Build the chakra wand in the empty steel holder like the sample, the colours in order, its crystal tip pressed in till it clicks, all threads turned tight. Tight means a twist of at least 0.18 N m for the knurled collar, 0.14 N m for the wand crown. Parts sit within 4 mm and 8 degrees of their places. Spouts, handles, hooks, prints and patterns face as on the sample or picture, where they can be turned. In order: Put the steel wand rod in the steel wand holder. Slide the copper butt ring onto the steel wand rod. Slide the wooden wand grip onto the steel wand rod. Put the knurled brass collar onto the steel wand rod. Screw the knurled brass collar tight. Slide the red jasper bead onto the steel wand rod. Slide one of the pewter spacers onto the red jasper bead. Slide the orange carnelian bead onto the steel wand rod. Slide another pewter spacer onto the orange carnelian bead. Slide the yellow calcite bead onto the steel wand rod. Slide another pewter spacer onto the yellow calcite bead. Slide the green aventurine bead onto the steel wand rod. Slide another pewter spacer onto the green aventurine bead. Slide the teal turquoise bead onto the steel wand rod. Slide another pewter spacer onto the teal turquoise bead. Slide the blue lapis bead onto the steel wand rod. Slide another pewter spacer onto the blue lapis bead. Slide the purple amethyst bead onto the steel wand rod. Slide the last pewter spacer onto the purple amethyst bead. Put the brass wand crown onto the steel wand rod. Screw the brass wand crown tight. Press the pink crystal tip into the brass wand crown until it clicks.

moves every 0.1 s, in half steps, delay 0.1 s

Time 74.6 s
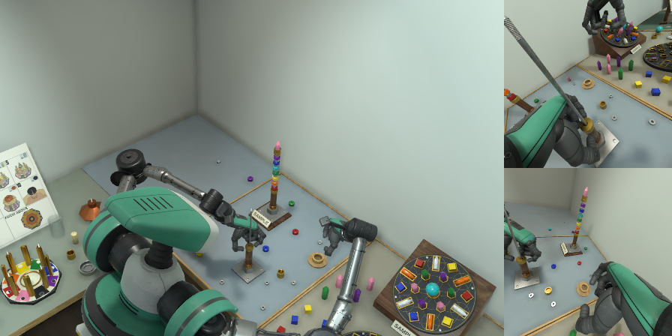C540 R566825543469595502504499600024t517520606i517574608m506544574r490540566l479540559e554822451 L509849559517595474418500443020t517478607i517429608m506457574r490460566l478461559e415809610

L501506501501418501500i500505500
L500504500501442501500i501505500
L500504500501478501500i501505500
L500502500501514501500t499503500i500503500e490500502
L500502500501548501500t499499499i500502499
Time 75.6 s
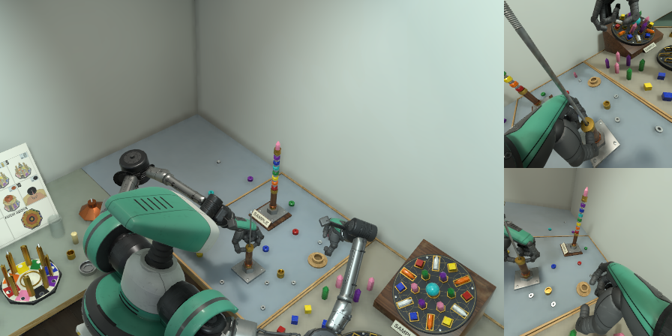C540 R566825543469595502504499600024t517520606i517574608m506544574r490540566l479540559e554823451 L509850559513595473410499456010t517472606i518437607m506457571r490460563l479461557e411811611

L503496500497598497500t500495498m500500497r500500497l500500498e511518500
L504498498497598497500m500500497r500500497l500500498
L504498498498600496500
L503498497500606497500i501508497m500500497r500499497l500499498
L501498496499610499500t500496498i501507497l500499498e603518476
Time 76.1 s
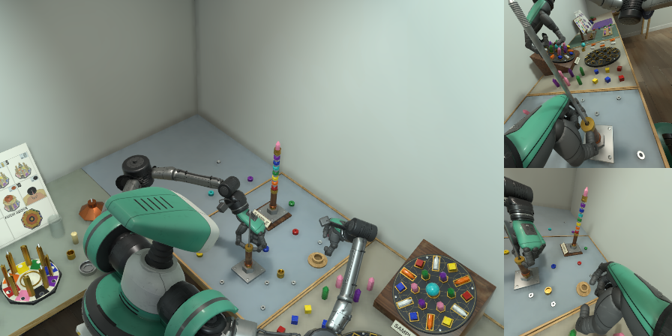C540 R566825543469595502504499600024t517520606i517574608m506544574r490540566l479540559e554823451 L509850559487595472409499542010t518471606i518436608m506457566r490460559l479460554e416817610

L501498493499612499500t500497498m500499498
L500498494500610497500t500496498m500499498r500499499l500499498
L500498494501606499500i502509496e606494449
L498498496501596499500i501507497m500499499l500499499
L498498496501574499500t500499499i501502499m500500501l500500501
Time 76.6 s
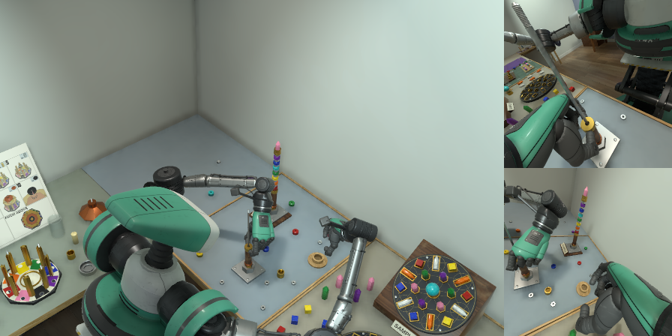C540 R566825543469595502504499600024t517520606i517574608m506544574r490540566l479540559e554823451 L509850559470595497492500600010t518471607i518436608m506456563r490459557l478459551e447819599

L499498499500548500500t500501500i500499500r500501500e539478471
L497494500501510501500t500502500i500499500m500501501l500501501e508470494
L499488501503476500500t499503500i499499499
L497494503503442500500t499503500i499498499
L499496504501418501500t499506501i499493499m500500502r500500502l501500501
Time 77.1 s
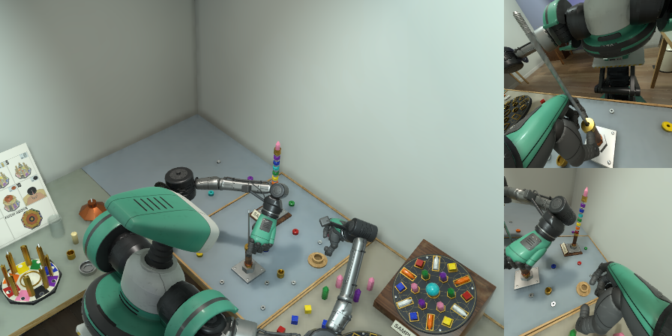C540 R566825542469595502504499600024t517520606i517574608m506544574r490540566l479540559e554822451 L509849559470595503507500600014t518474607i517434608m506456564r491460557l478459552e447816599

L499500504500400503500t499504500i499494500m500500506r500500504l501502503
L499498504500392500500m500500506r500501504l501501505
L497498503500388500500t500500499m500500506r500500506e384490541
L497498503500388500500m500500505l500500503
L496500502500392500500
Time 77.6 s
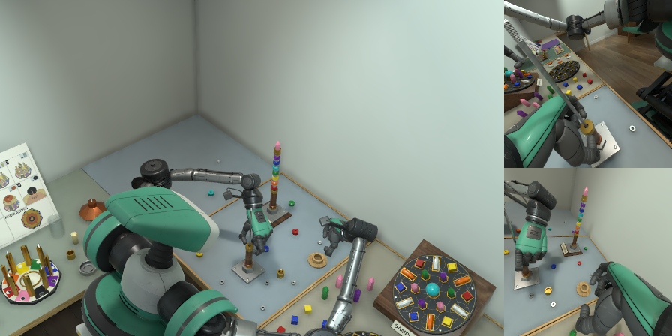C540 R566825543469595502504499600024t517520606i517574608m506544574r490540566l479540559e554822451 L509849559479595477425499566021t517478607i517428608m506456571r491460563l479461557e420815610

L496500502500398500500r499500502l500500502
L496500502500402500500e443462502
L497500500500406500500
L499500499500406500500e497480497
L499500499501400501500e532500498
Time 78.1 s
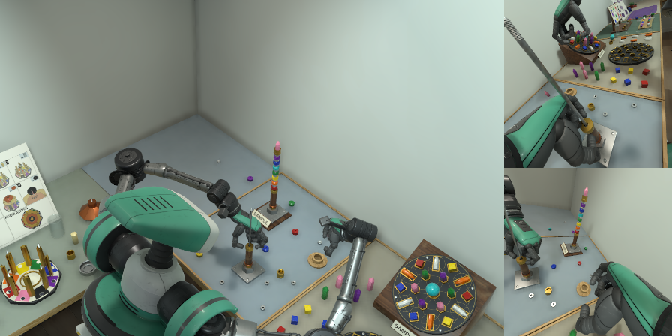C540 R566825543469595502504499600024t517520606i517574608m506544574r490540566l479540559e554822451 L509849559505595470401500483021t517478606i517428608m506456574r490460566l479461559e408808611

L500500500501396501500t500495500i501505500
L501502501500398500500
L501504501501410501500i501505500
L500506500501432501500t500498500i500505500
L500504500501456501500i500505500
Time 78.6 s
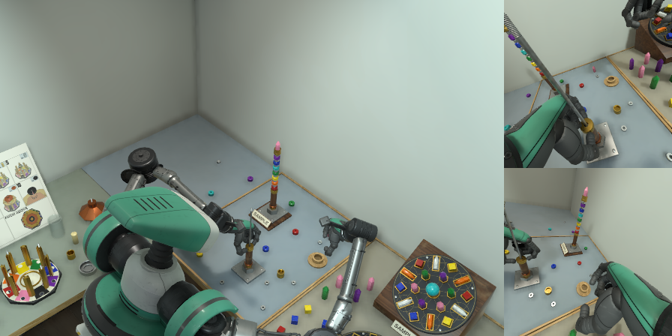C540 R566825543469595502504499600024t517520606i517574608m506544574r490540566l479540559e554822451 L510849559527595483447500415014t517474606i518433608m506456574r490460566l478461559e426806608

Lt500503500i501505500e527490489
L500502500500494503500t500500499i500501499
Lt500497499i500503498m500500499r500499498l500500499
Lt500495498m500500497r500500497l501500497
L500502500500506500500t501495498i501504498
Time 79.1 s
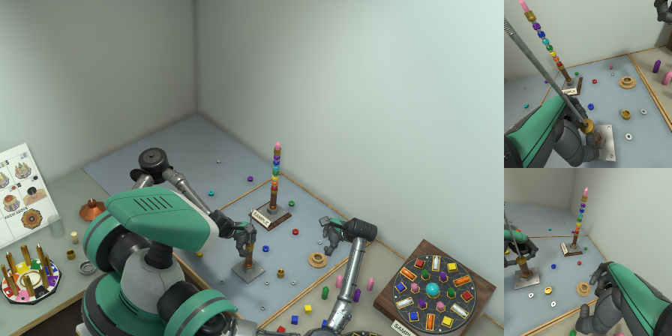C540 R566825543469595502504499600024t517520606i517574608m506544574r490540566l479540559e554822451 L510850560528595487459500409012t517473606i518437607m506456573r490460565l478461559e429805606

L500500500500520500500t501497499i501503499m500500497r500500497
L500500500500540500500t500499500m500500497r500500497l501499498
L500500500500566500500t499500500i500503499m500500497l500500498
L500500500499586499500m500500497r500500497l500500498e410520520
L500500500499598499500t499498499i500504499m500500497l500500498
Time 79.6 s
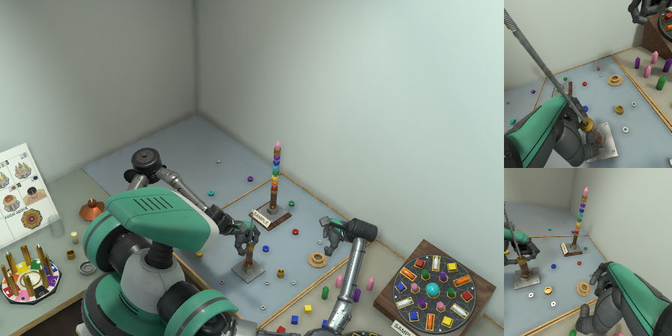C540 R566825543469595502504499600024t517520606i517574608m506544574r490540566l479540559e554822451 L510850559521595478430499429011t518472606i518436607m506456568r490460561l479460555e416808610

L500500500499600499500i501504498m500500497r500499497l500499498
L501500499497598497500t500496498i501505498m500500497l500499498
L503498500497594497500i501506498m500499498
L503498500498594496500m500499498r500499499l500499499e523520499
L504498498498598496500t499497498m500499499l500499499
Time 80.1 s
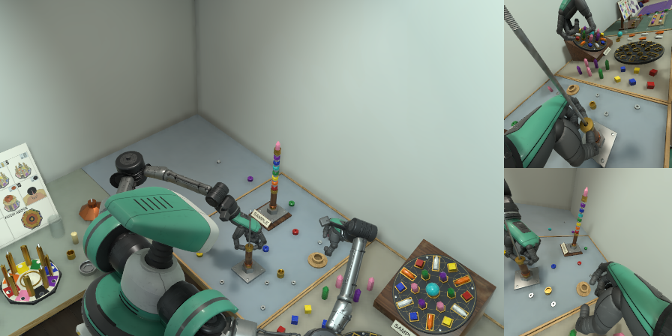C540 R566825543469595502504499600024t517520606i517574608m506544574r490540566l479540559e554822451 L509850559499595469400499499010t518471606i518436607m507456564r490459557l478459552e409813611

L503498497500604497500t499498499i501506498r500499499
L501498496499608499500t499497498r500499499
L501500493499610499500i501507497e607516472
L501500493500612497500r500499499
L500498494500610497500
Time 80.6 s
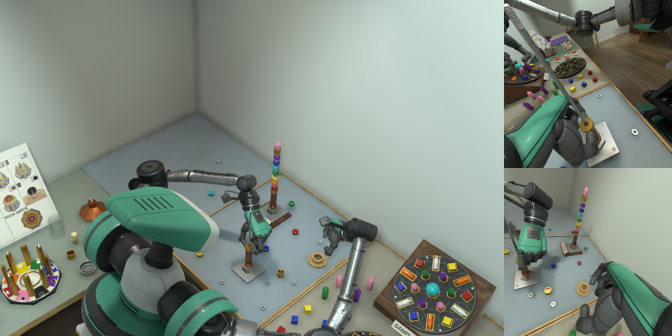C540 R566825543469595502504499600024t517520606i517574608m506544574r490540566l479540559e554822451 L509850559473595484448500585011t518471606i518436608m506455563r490458556l478458551e435819605

L500500494501602499500e600492446
L498500496501584499500t499499499i500504498
L498500496501562499500t499500500i500501500
L499496499t500501500i500499500
L499492501501494501500t500502500i500498500
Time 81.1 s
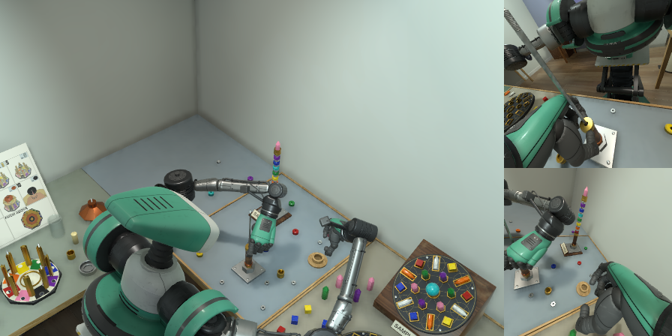C540 R566825543469595502504499600024t517520606i517574608m506544574r490540566l479540559e554822451 L509850559470595505519501598012t519472606i517435608m506455563r490457556l478458551e452818595

L499492501501458501500t500503500i500498499e464494526
L497494503501428501500t500503500i500497499
L499498504501408501500t498505500i499495500m500501504r500502504l500501503
L497500506501396501500t498503500m500502507r500501503
L497500506501390501500m500502508r500502507l501502506e385494546
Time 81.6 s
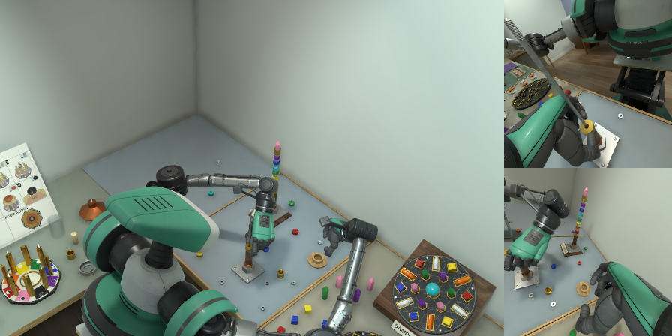C540 R566825543469595502504499600024t517520606i517574608m506544574r490540566l479540559e554822451 L509849559471595490466500594019t518477606i517430608m506456565r490459558l478459552e435819605

L497498503501388501500i500499500m500500506l500500503
L496498502500390500500m500499504r500501503l500500503
L496500502500396500500m500499503r500500502l500500502e408470515
L496500502500400500500r500500502
L497500500500404500500
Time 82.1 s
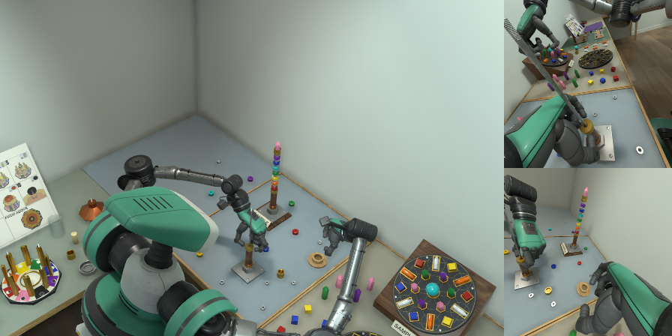C540 R566825543469595502504499600024t517520606i517574608m506544574r490540566l479540559e554822451 L509849559491595470403499525020t517478606i517428608m506456573r490460563l478460558e410813611

L499500499500406500500r500500502l501500501
L499500499501402501500e516490498
L499500501501398501500t500498500i500502500l501501501
L500502503501396501500t501495500i501505500
L501504501501402501500
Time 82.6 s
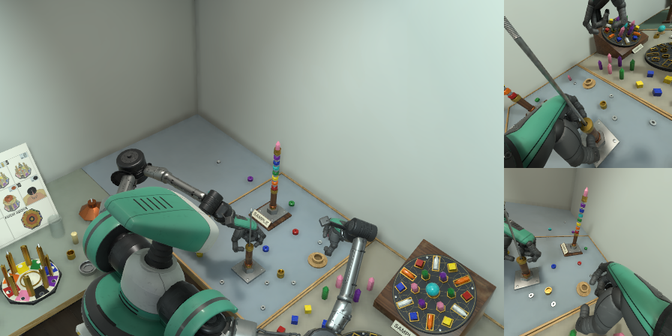C540 R566825543469595502504499600024t517520606i517574608m506544574r490540566l479540559e554822451 L509849559515595473414499450020t517477606i517429608m506456574r490460566l479460559e411809611

L501504499501422501500i501505500
L500504500501446501500i500505500e565486481
L499504501501480501500t500499500i500505500
L499502501501516501500t500502499i500501499
L500502500500552500500t500498499i501503498m500500499r500500498l500500499
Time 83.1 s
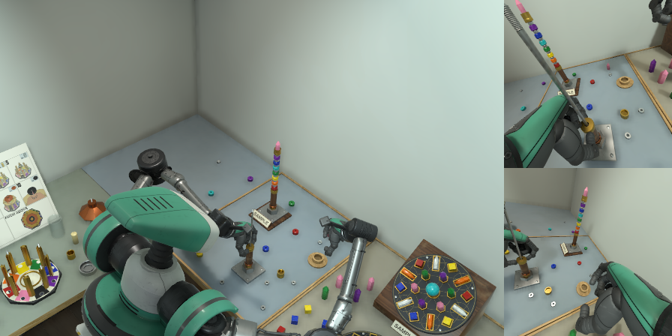C540 R566825543469595502504499600024t517520606i517574608m506544574r490540566l479540559e554822451 L510850560529595486455500411012t517473606i517436608m506456574r490460566l479461559e428806607

L500502500500578500500t500495498i501505497m500500497r500500497l500500497e420518518
L500500500500594500500t500494498
L500498500499600499500t500493498i501507498m500500497r500500497l501500497
L501498499497600497500m500500497r500500497l501499498
L503498500497598497500m500500497l501499498e486516500
